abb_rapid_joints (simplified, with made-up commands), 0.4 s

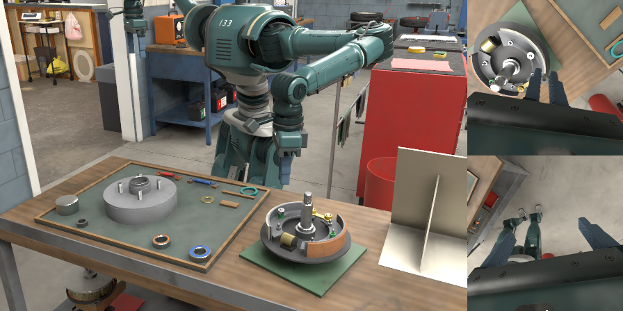R joints -4 123 21 131 -55 80 -135, 302 -287 1188, 0 0 -100, 0 -100 0, 110. L joints 71 110 -84 105 -87 76 -32, 260 569 1019, 1 0 -100, -47 -88 0, 15. Torso joints 488. Base. Camera 810 1270 1444, -47 -79 -39, -86 51 0
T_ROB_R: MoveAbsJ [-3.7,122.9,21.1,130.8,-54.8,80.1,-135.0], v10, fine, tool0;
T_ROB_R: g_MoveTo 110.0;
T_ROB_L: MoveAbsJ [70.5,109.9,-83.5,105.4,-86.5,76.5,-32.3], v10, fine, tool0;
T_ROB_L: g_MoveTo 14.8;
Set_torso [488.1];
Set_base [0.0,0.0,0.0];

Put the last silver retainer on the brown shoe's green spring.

T_ROB_R: MoveAbsJ [-3.8,122.9,21.1,130.8,-54.9,80.0,-135.0], v10, fine, tool0;
T_ROB_L: MoveAbsJ [71.3,107.7,-78.9,85.0,-83.6,84.1,-71.6], v300, fine, tool0;
T_ROB_L: g_MoveTo 0.4;
